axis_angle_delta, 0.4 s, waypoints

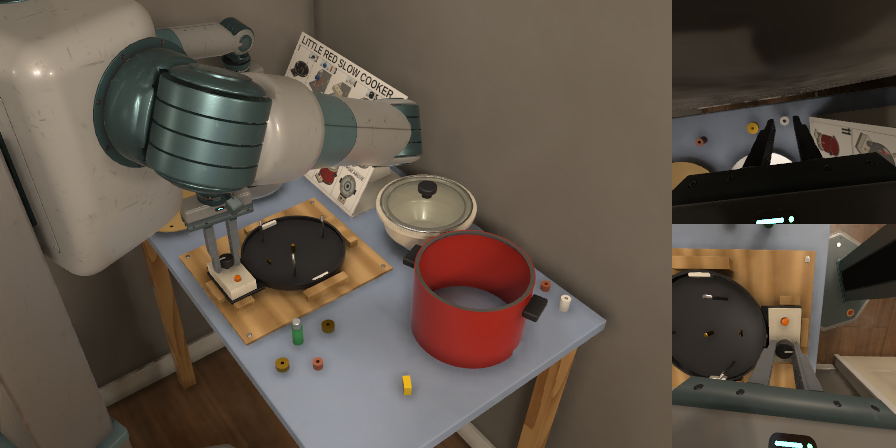R 343 88 59, 0 -1 -100, -89 45 0, 29. L 745 415 63, 5 13 -99, 95 -33 0, 33. Base. Camera -306 -674 961, 62 46 -64, 58 -81 -2

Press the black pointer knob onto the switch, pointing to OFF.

right position: 0.6 0.0 -0.1; rotation: -0.71 -0.71 0.00 0.7; gripper: 4.2
left position: 0.2 0.1 -0.2; rotation: 0.03 1.00 -0.05 0.1
base: 0.0 0.0 0.0
